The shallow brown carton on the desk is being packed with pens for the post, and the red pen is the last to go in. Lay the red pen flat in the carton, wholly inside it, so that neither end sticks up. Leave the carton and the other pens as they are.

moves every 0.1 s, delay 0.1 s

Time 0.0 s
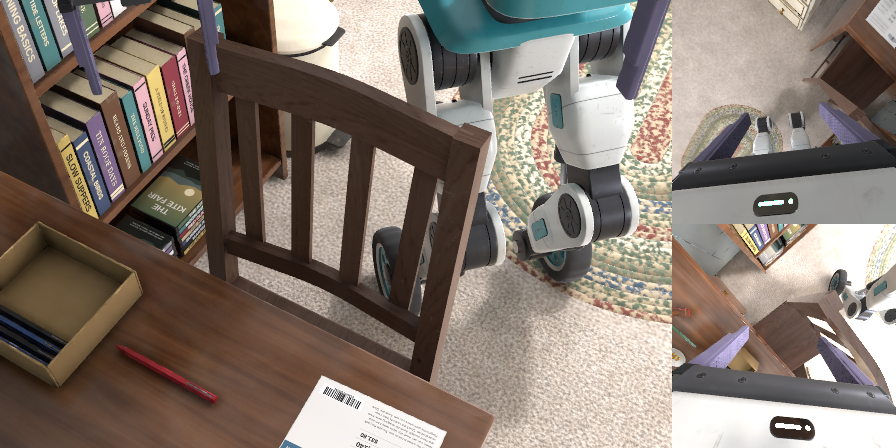C550 R442658439500600500597500526128e514596415 L587635410500600500404500474128e648578452

hold
R501501494
R501503485500500500460
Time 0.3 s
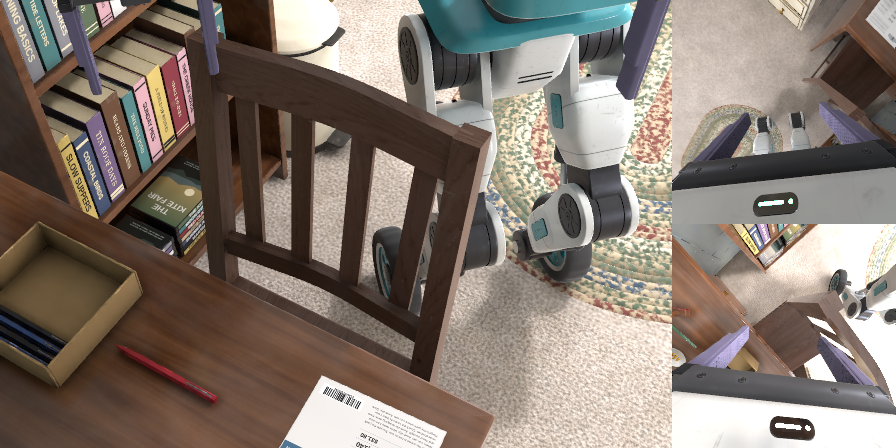C550 R442658439500600500597500526128e513596415 L587635410500600500404500474128e648578452

R502505474500498500460
R503506465500494500460
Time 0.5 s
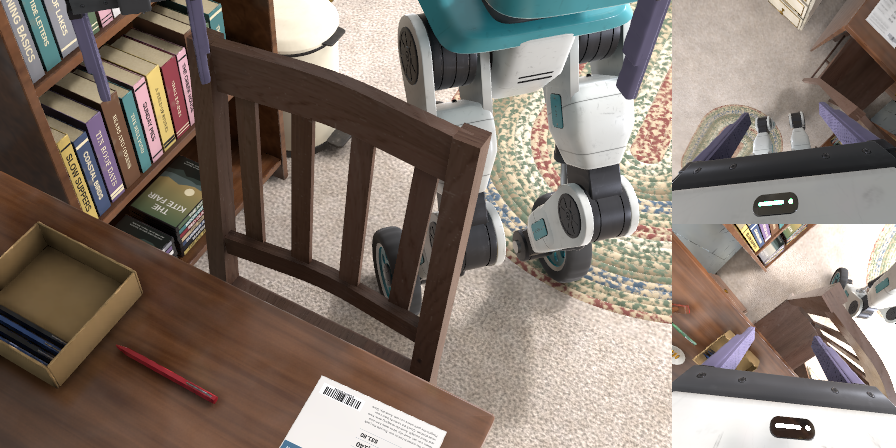C550 R443659435500600500596500526096e515596415 L587635410500600500404500473128e648578452

R503507458499490501460
R503508455499487501469
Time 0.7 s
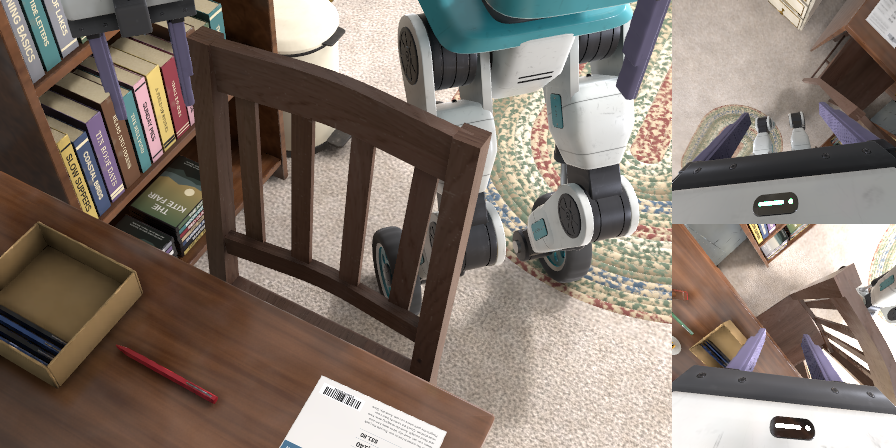C550 R444660426500600500595500532057e517597415 L587635410500600500404500474128e648578452

R503508452499485501500
R503508451499485501500
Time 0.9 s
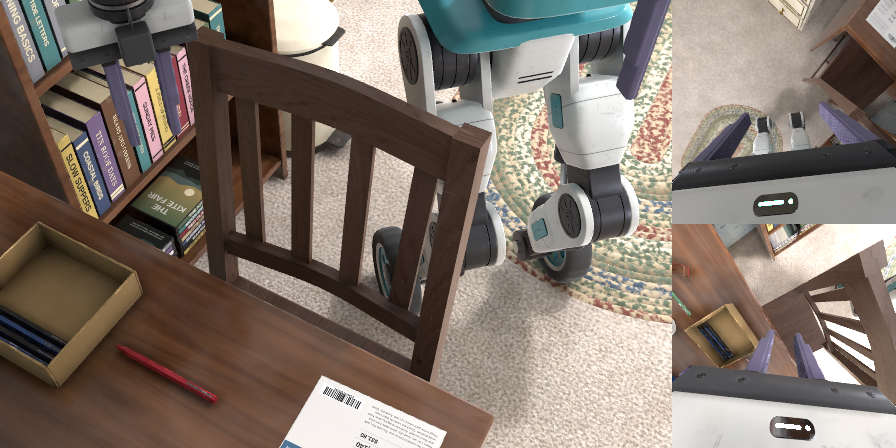C550 R444662416499600500591501542036e520598415 L587635410500600500404500474128e648578452

R503509452499485501500
R503509452499485501500
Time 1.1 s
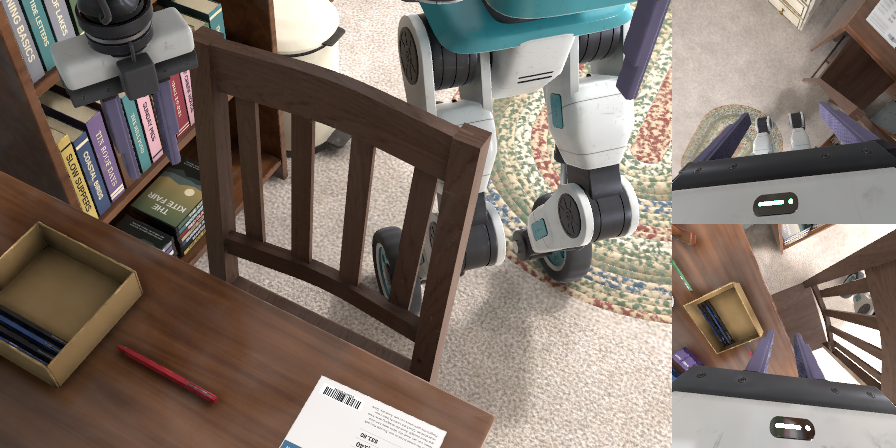C550 R445664406499600499586501552036e521600414 L587635410500600500404500474128e648578452

R503509452498485501500
R503510452498485501500
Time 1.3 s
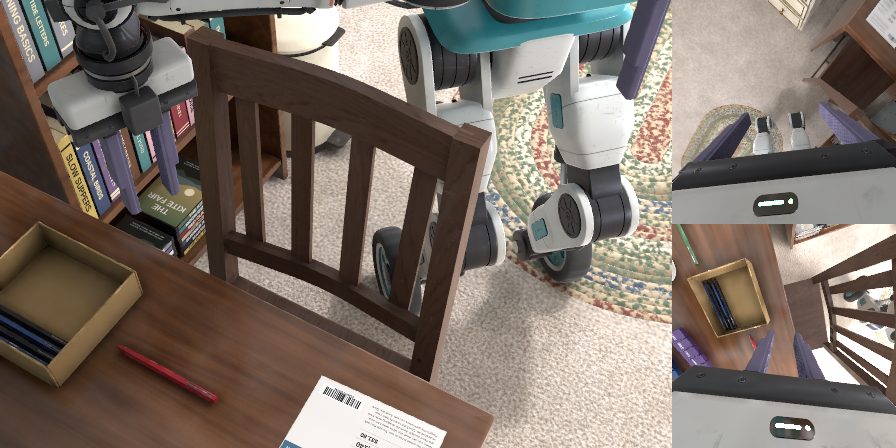C550 R446666395498600499579502561036e521601414 L587635410500600500404500474128e648578452

R503513453498485501500
R503517454499485501500
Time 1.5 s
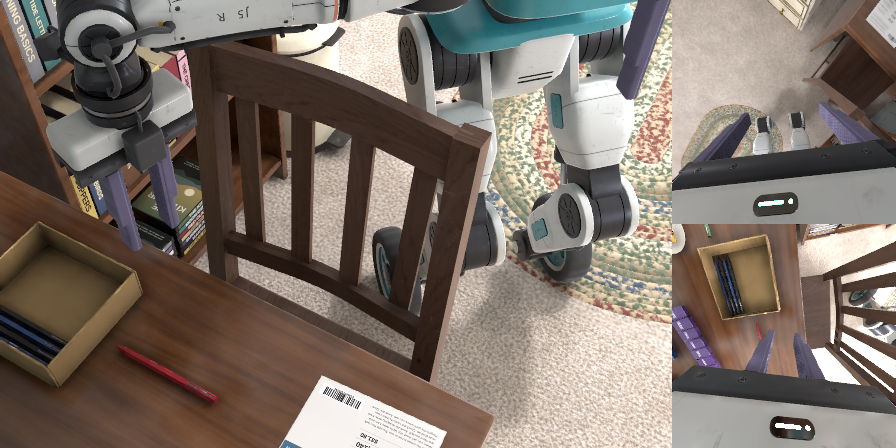C550 R447668384498600498571503570036e519602414 L587635410500600500404500474128e648578452

R502523458499485501500
R502530463498485501500
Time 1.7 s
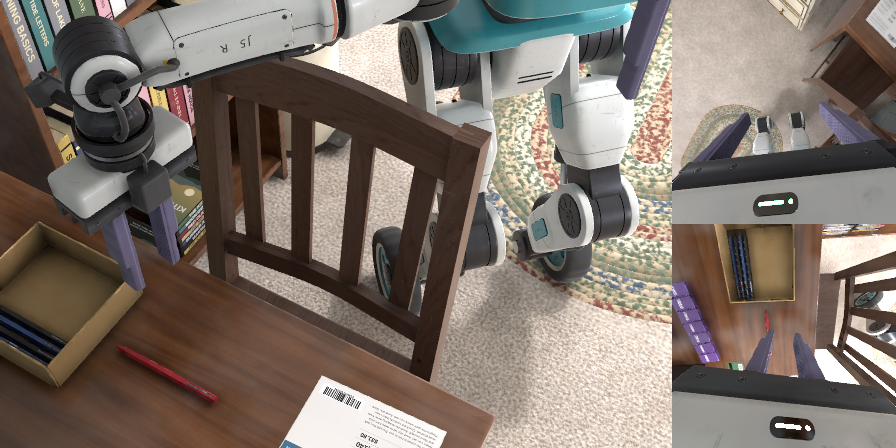C550 R449674373498600498560503580036e514606415 L587635410500600500404500474128e648578452

R501532472498488501500
R500529480498490500500
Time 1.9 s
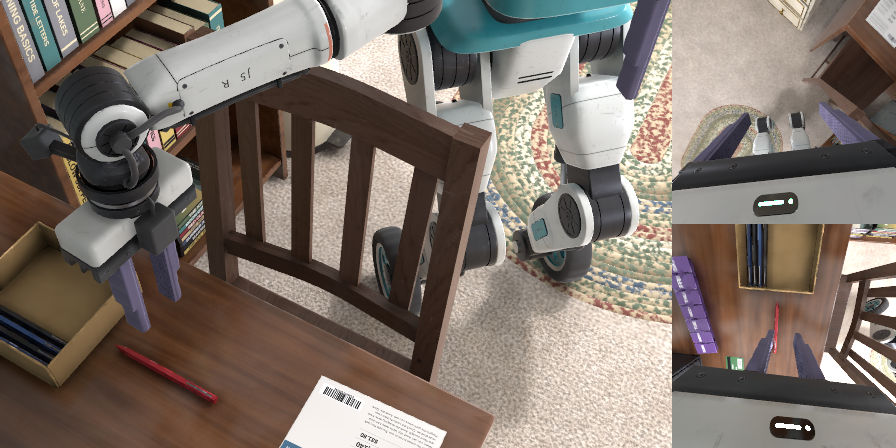C550 R449679367498600497554504584036e512608415 L587635410500600500404500474128e648578452

R499521488498494500500
R499512494
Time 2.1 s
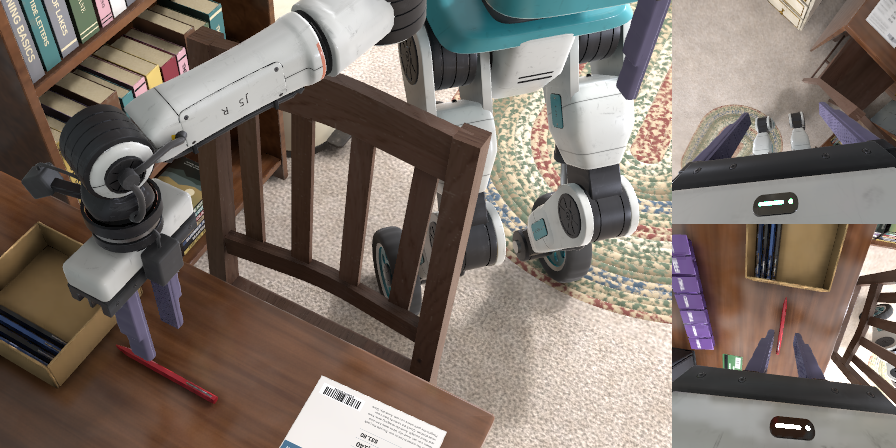C550 R449685364498600496548504588036e508611415 L587635410500600500404500474128e648578452

R500506497
hold
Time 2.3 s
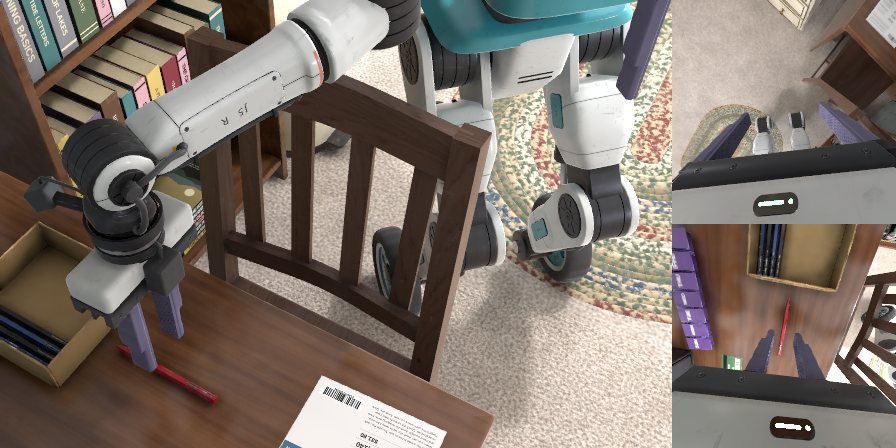C550 R449687363498600495548505588036e507613416 L587635410500600500404500473128e648578452

R499501499
hold
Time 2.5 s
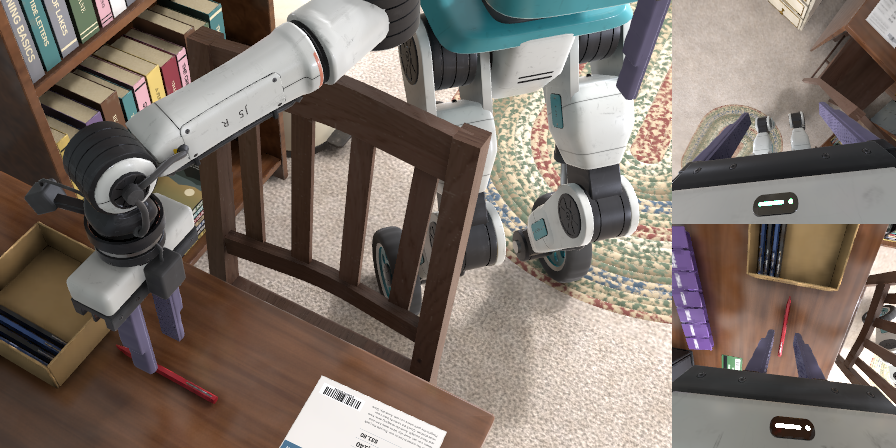C550 R449688362498600495548505588036e507613416 L587635410500600500404500474128e648578452

hold
R500501500
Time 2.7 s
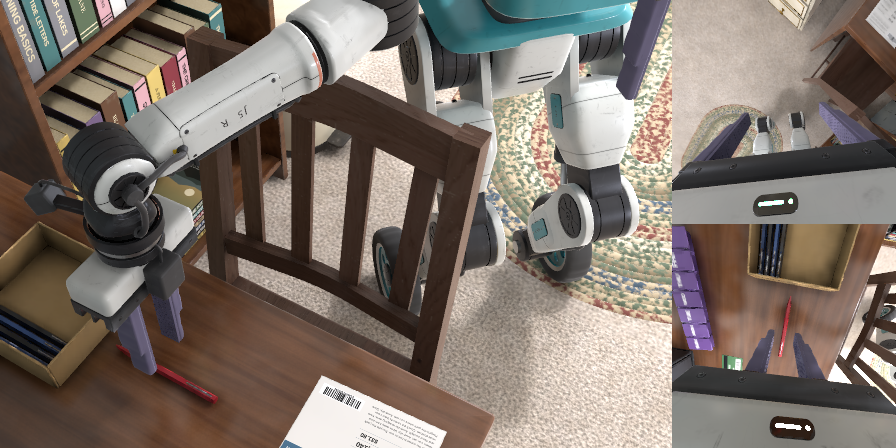C550 R449688362498600495548505588036e506613416 L587635410500600500404500474128e648578452

R500507500
R499514500
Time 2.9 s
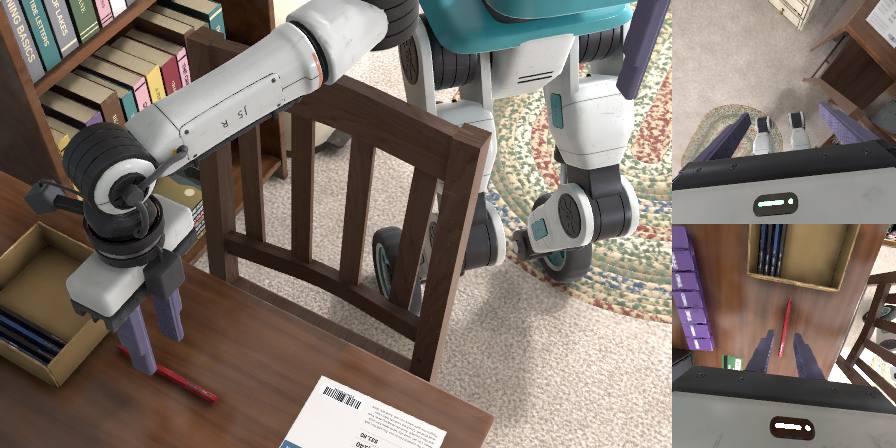C550 R449688362498600495548505588036e506613416 L587635410500600500404500474128e648578452

R498519501501500500500
R499521500
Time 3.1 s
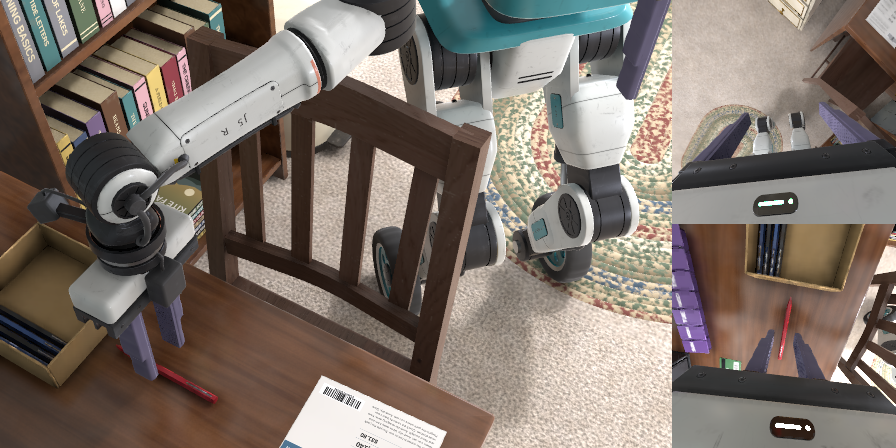C550 R449692362498600495548505588036e506615416 L587635410500600500404500474128e648578452

R500518500
R499513500
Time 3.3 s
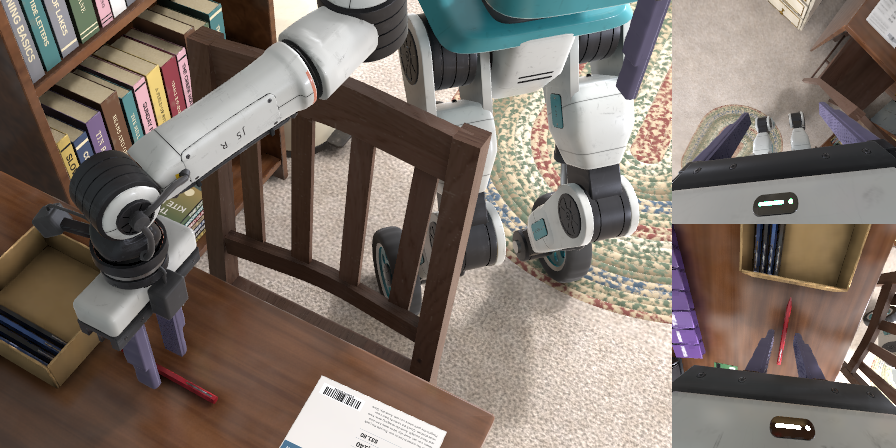C550 R449697362498600496548505588036e503619417 L587635410500600500404500474128e648578452

R500508500
R500505500
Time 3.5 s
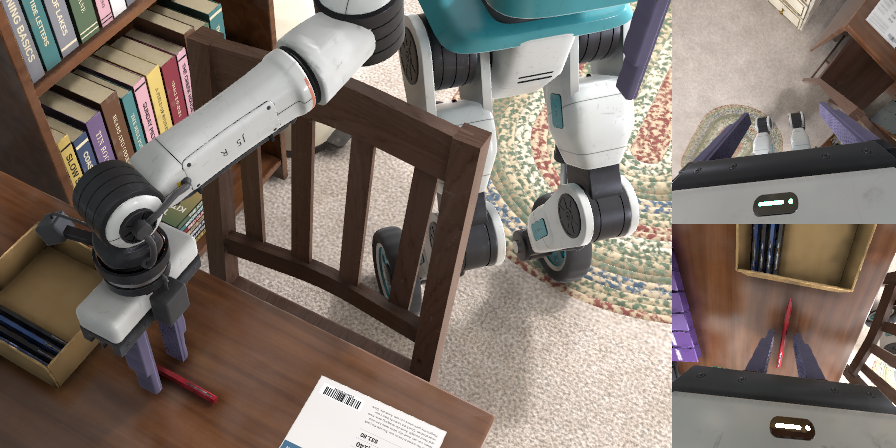C550 R449699362498600496548505588036e503619417 L587635410500600500404500474128e648578452

hold
hold
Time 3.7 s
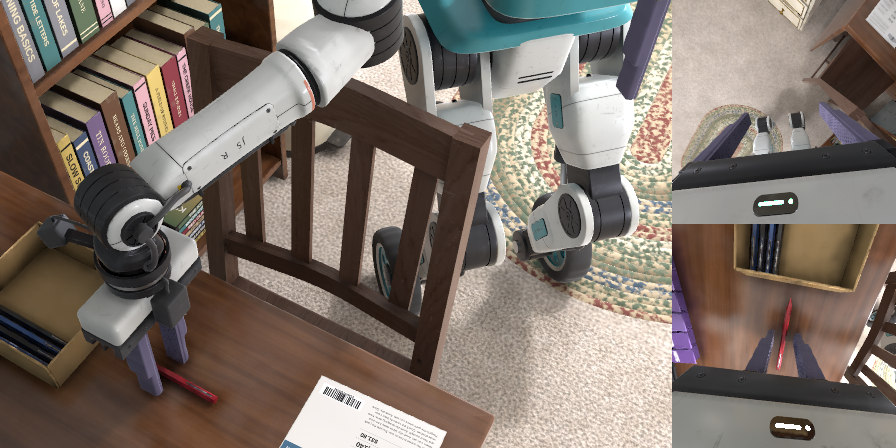C550 R449700362498600496548505588036e503620417 L587635410500600500404500474128e648578452

R500500500500500501464
hold
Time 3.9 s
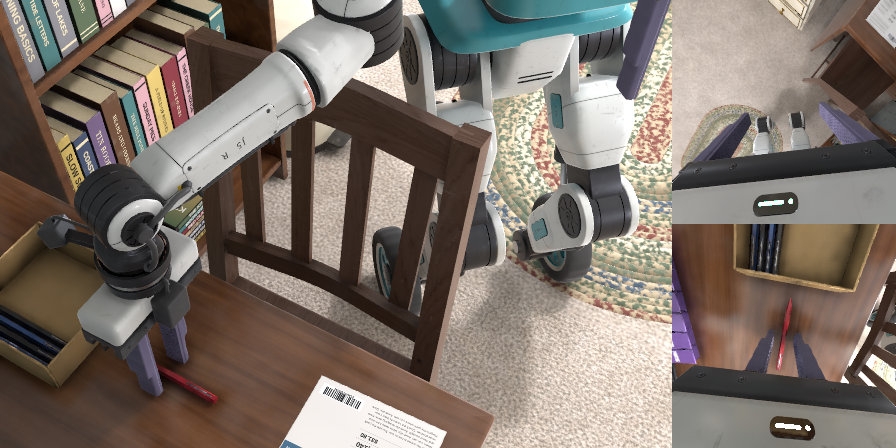C550 R449700362497600496548505588036e503620417 L587635410500600500404500473128e648578452

hold
hold
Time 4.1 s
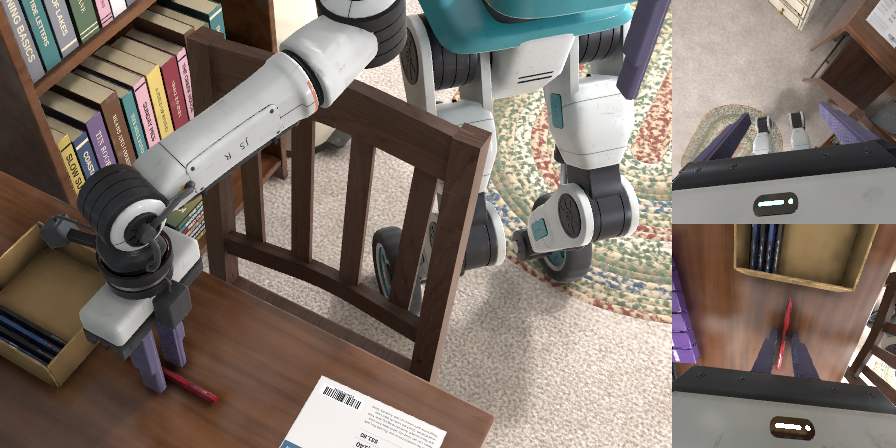C550 R449700362497600496548505588015e504620417 L587635410500600500404500473128e648578452

R500500500
hold
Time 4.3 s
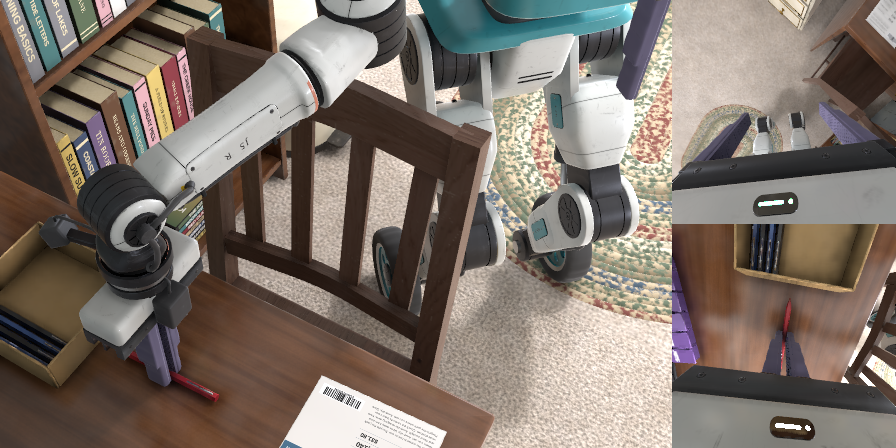C550 R449700362497600496548505588008e504620417 L587635410500600500404500473128e648578452

hold
hold
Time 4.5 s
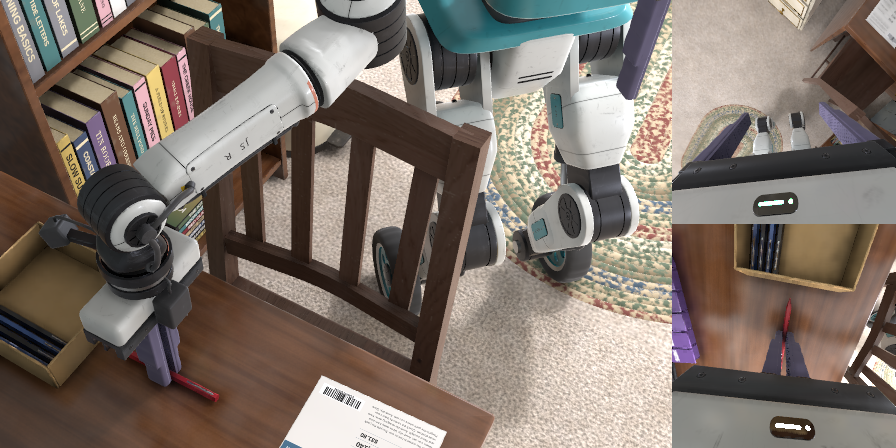C550 R449700362497600496548505588008e504620417 L587635410500600500404500474128e648578452

R500490500
R500478500
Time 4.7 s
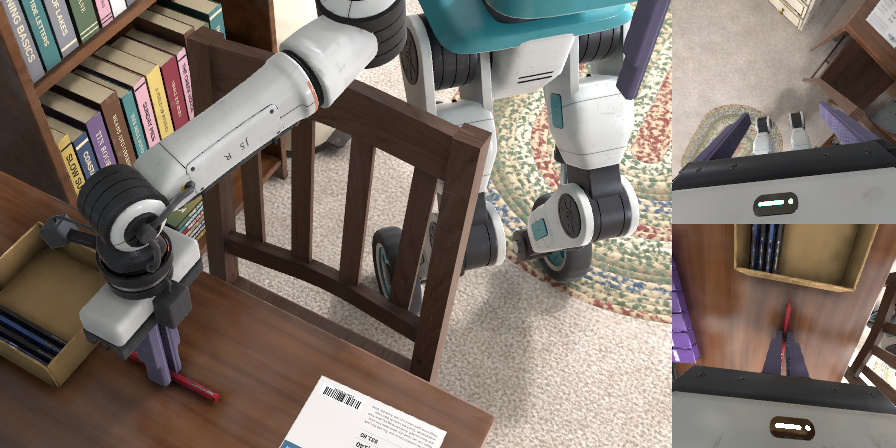C550 R449699362497600496548505588008e504620417 L587635410500600500404500474128e648578452

R499466501
R495460504
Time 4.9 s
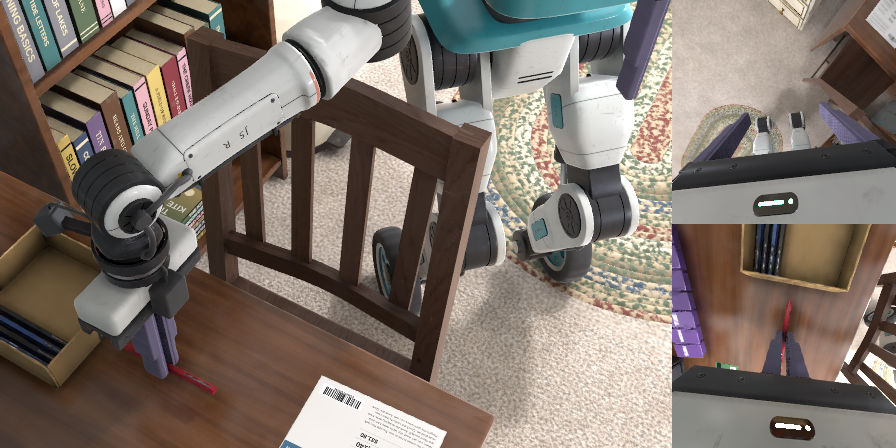C550 R449693362497600496548505588008e505617417 L587635410500600500404500474128e648578452

R483465513
R470476523
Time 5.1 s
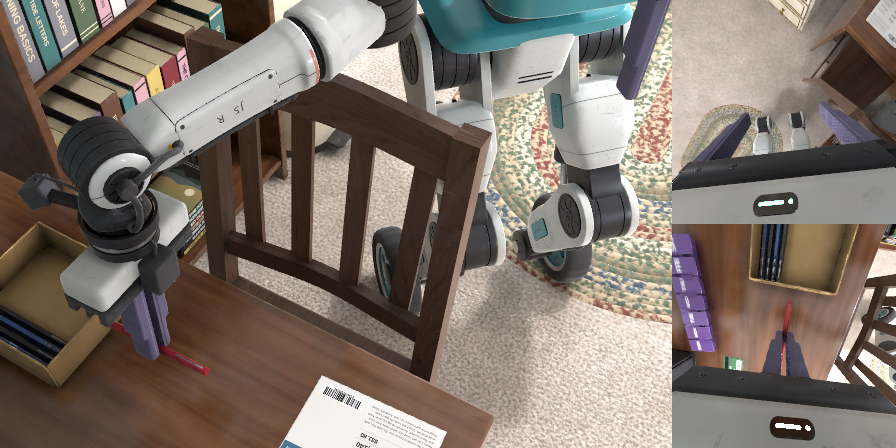C550 R447684363497600495547506588008e506613416 L587635410500600500404500474128e648578452

R461489530500501499500
R458498532
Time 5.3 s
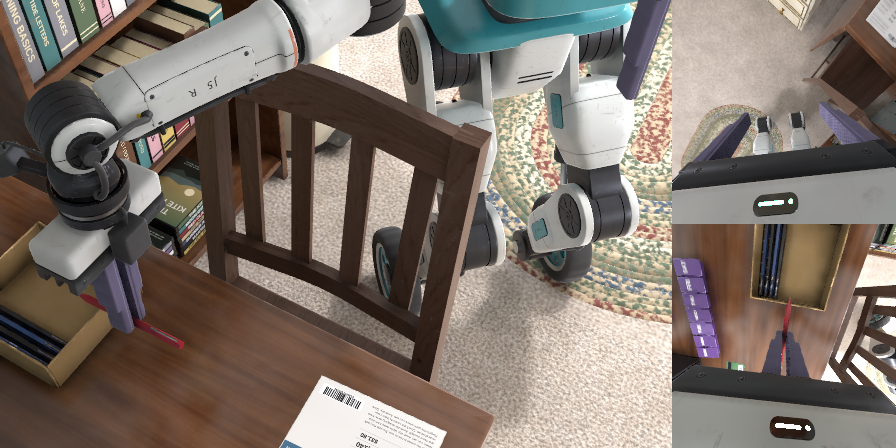C550 R439680369497600496548505588008e503610416 L587635410500600500404500474128e648578452

R457503532500501500500
R458505531
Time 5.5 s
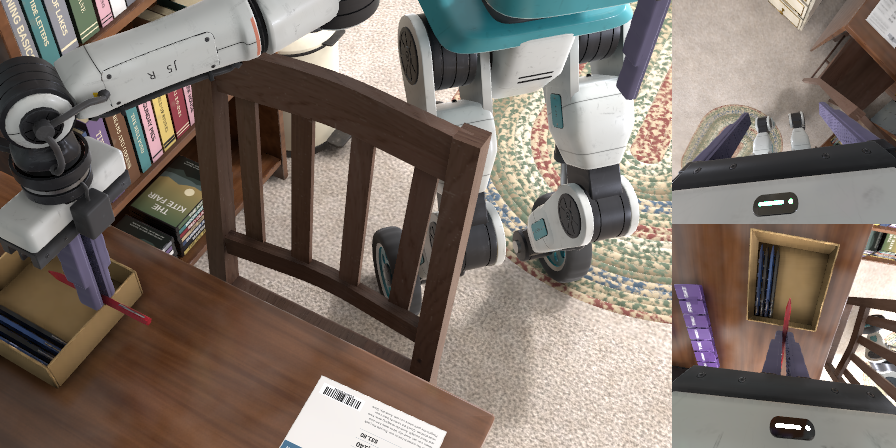C550 R430680376498600496549505587008e497609418 L587635410500600500404500473128e648578452

R465508526
R474511520
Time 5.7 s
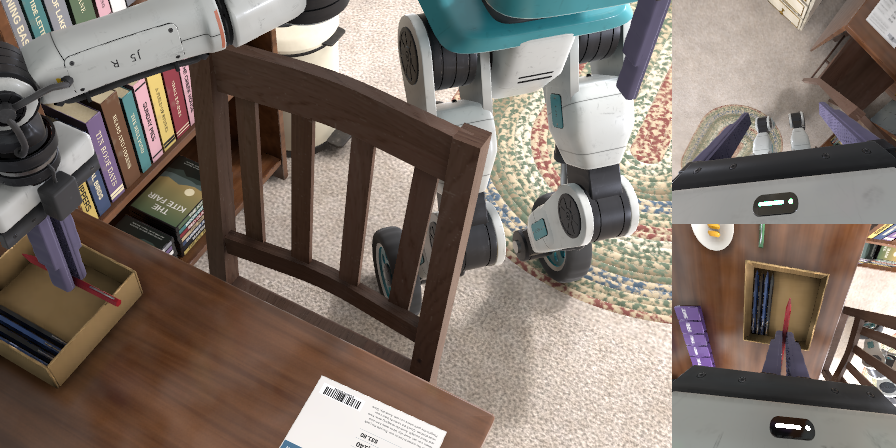C550 R421682383497600496549505587008e490610421 L587635410500600500404500473128e648578452

R485509512500501501500
R492506506
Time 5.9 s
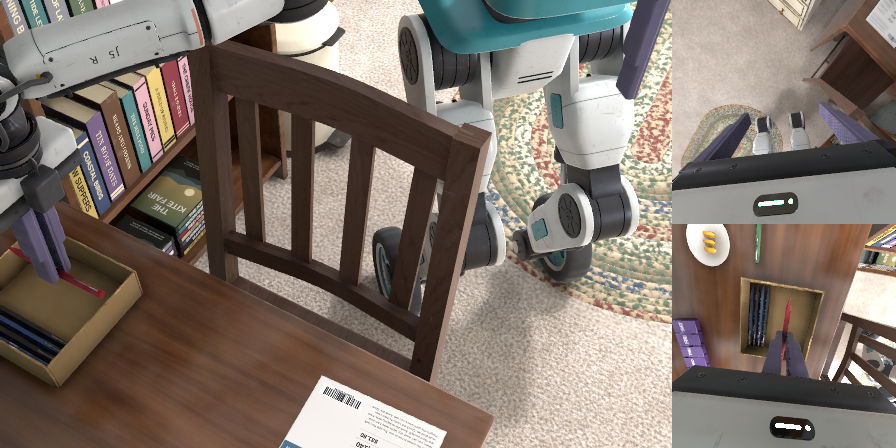C550 R416684387497600496549505587008e484611424 L587635410500600500404500474128e648578452

R496503502
R498502501
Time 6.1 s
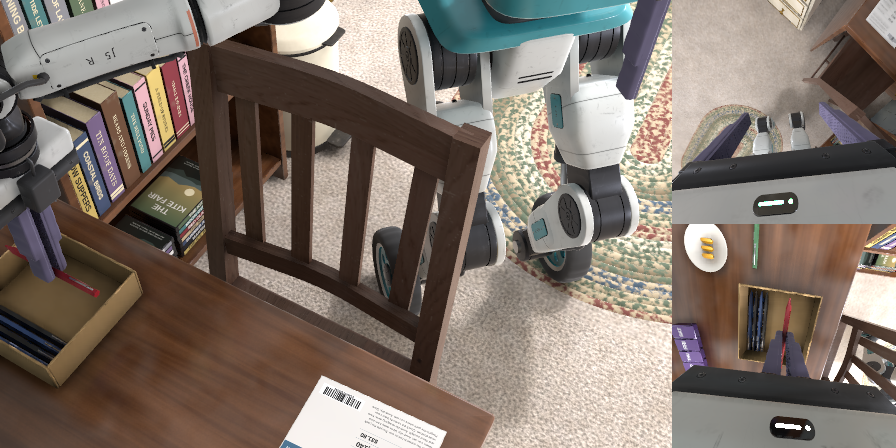C550 R415685387497600496550505587008e484612424 L587635410500600500404500474128e648578452

hold
hold
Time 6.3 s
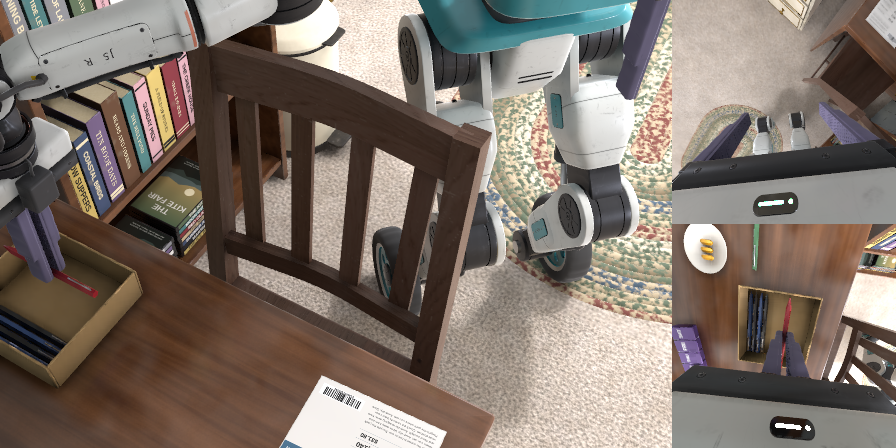C550 R414685387497600496550505587008e483612425 L587635410500600500404500474128e648578452

hold
R500503500
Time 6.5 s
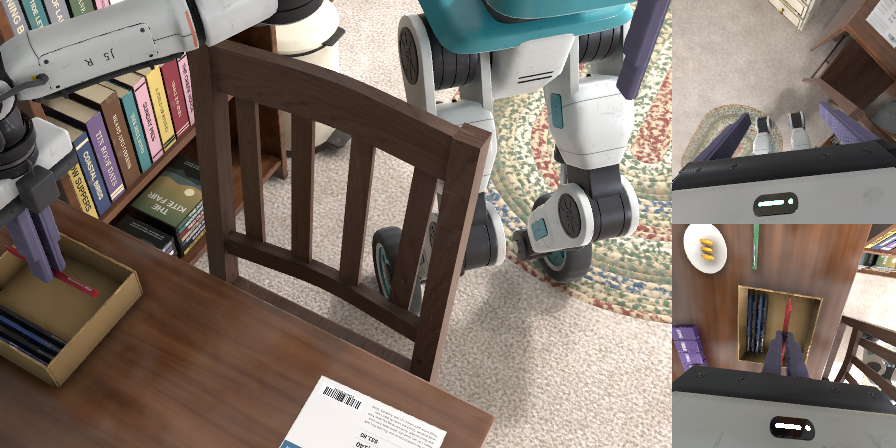C550 R414685387497600496550505587008e483612424 L587635410500600500404500473128e648578452

R500508501
R500513501
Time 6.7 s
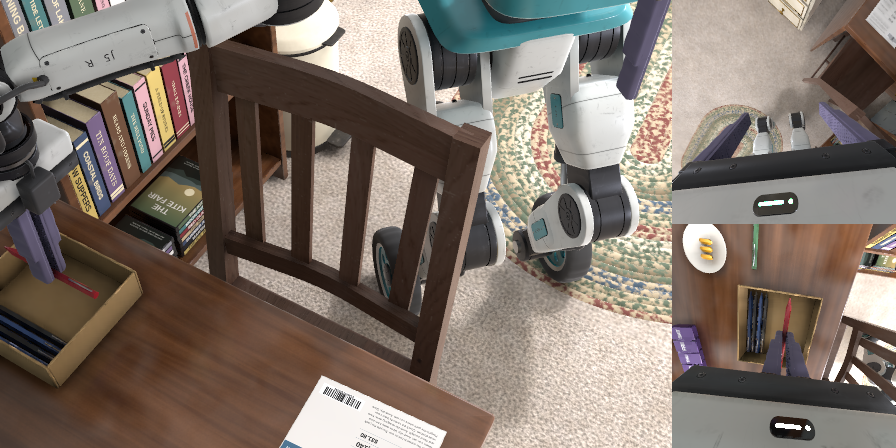C550 R414686387497600496550505587008e483612425 L587635410500600500404500474128e648578452

R500516501
R500518500
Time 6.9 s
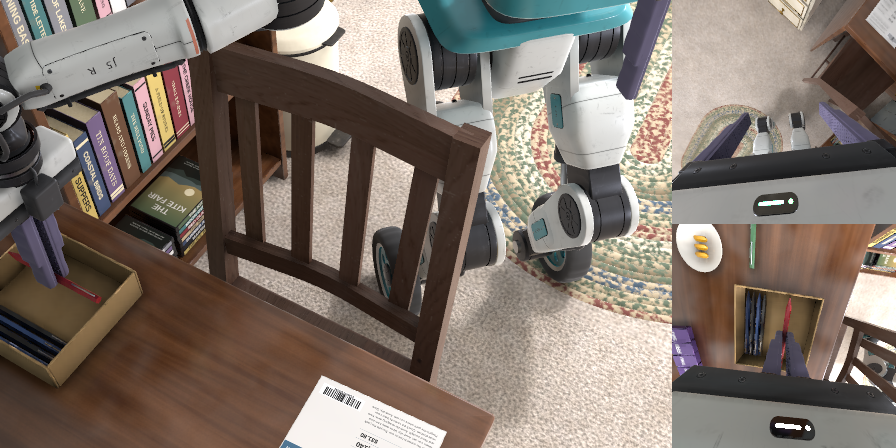C550 R415690388497600496550505587008e483614425 L587635410500600500404500474128e648578452

R500518500
R500515500
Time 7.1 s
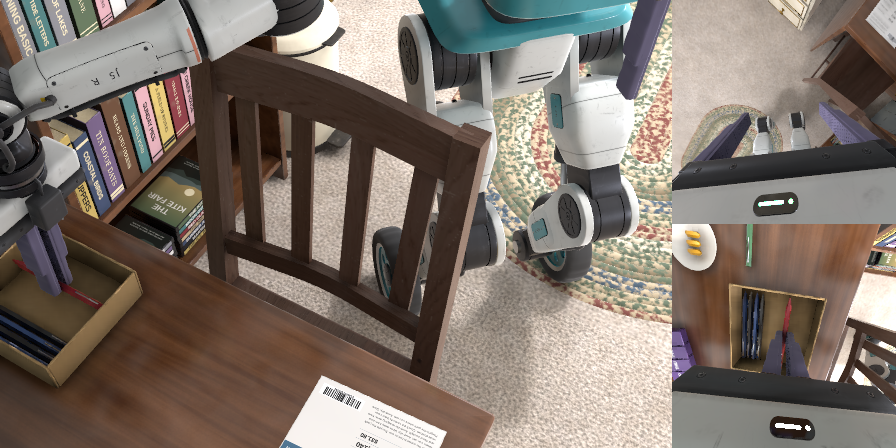C550 R415694388497600496550505587008e483616425 L587635410500600500404500474128e648578452

R500511500
R500508500
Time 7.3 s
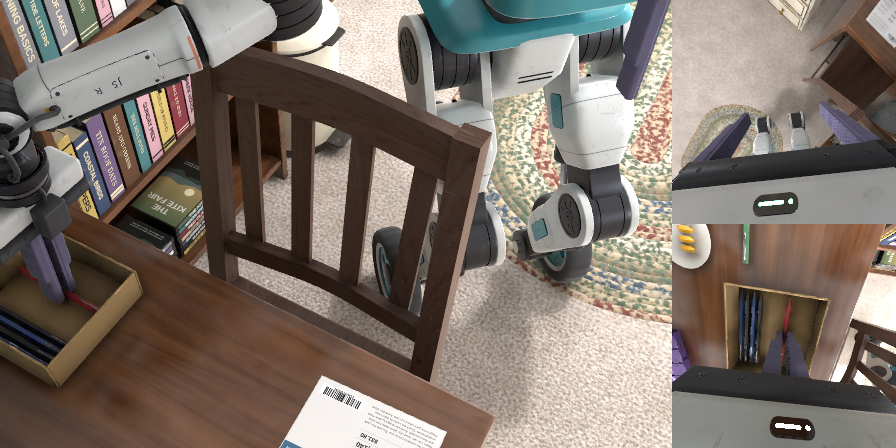C550 R415697388497600496550505587008e482618426 L587635410500600500404500474128e648578452

R500505500
hold
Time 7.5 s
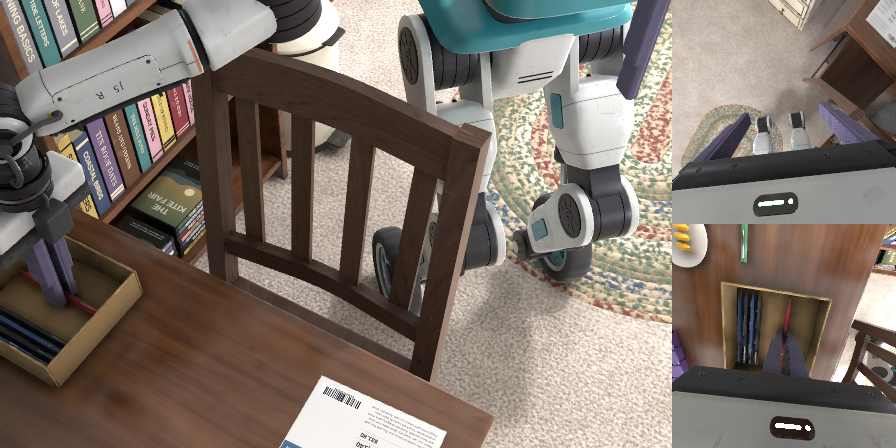C550 R415698388497600496550505587008e482619426 L587635410500600500404500474128e648578452

hold
R500500500
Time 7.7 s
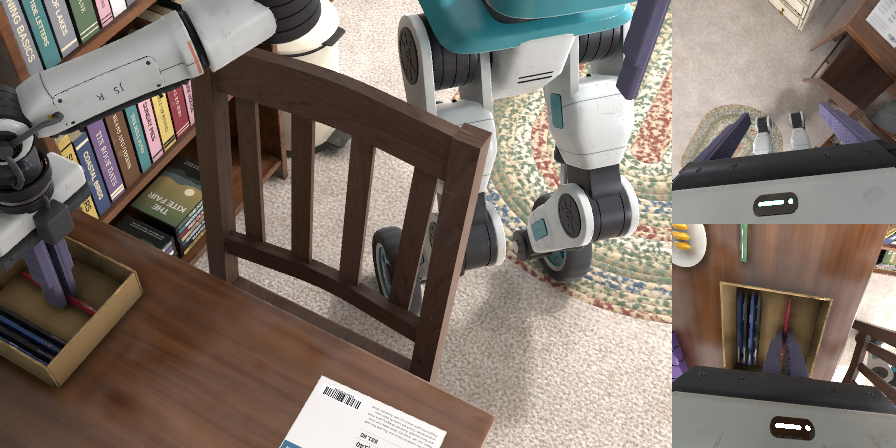C550 R415698387497600496550505587008e482619426 L587635410500600500404500473128e648578452

hold
R500500500500500500517
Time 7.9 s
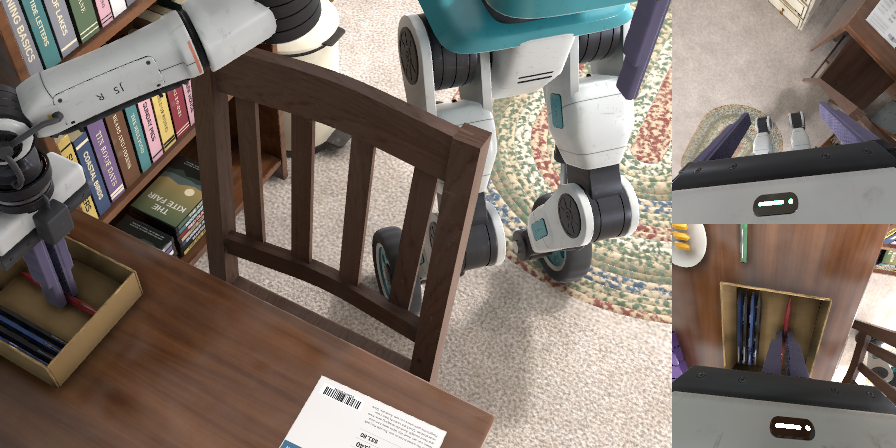C550 R415698388497600496550505587008e482619426 L587635410500600500404500473128e648578452

hold
hold
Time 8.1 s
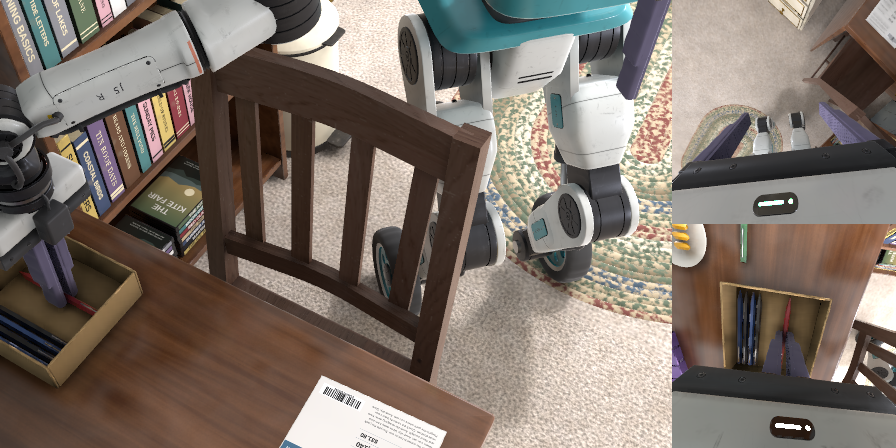C550 R415699388497600496550505587012e482619426 L587635410500600500404500473128e648578452

hold
R500499500
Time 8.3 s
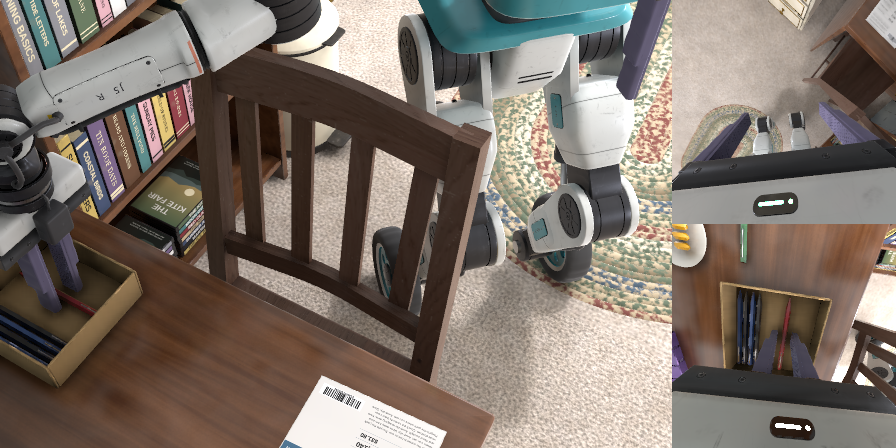C550 R415698388497600496550505587025e482619426 L587635410500600500404500473128e648578452

R500491500
R500481500500500500535
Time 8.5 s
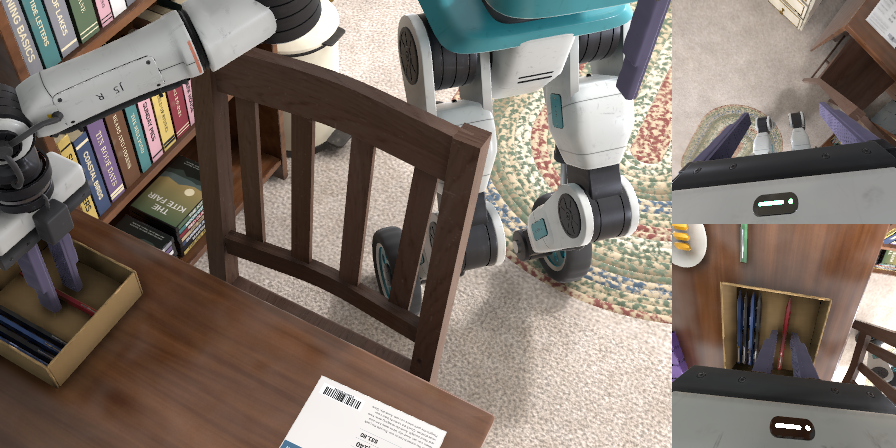C550 R415698388497600496550505587025e482619426 L587635410500600500404500474128e648578452

R500469500
R500459501
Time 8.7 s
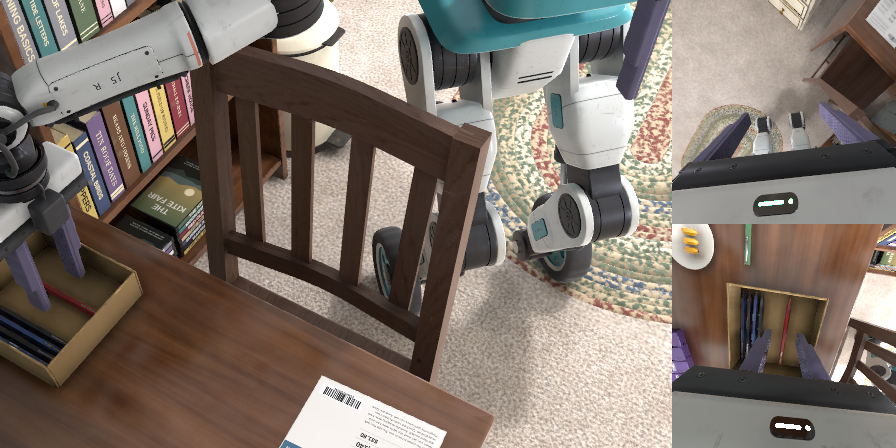C550 R415693388497600496550505587057e482617425 L587635410500600500404500474128e648578452

R504452503
R506451505
